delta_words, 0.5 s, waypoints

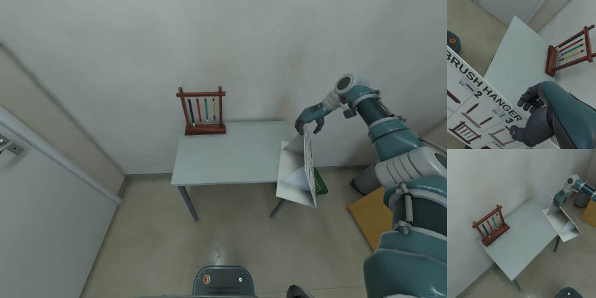R 381 457 497, 29 96 4, -93 28 22, 37, tips 15 21 124, 21 73 125, 4 73 125, -13 74 121, -28 76 110. Base. Camera 745, 0 76 65, 100 0 0

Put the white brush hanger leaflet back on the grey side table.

R left 1 down 31 away 1 close 1t500499500i500500500m500501500r500500500l500501500 B500500500
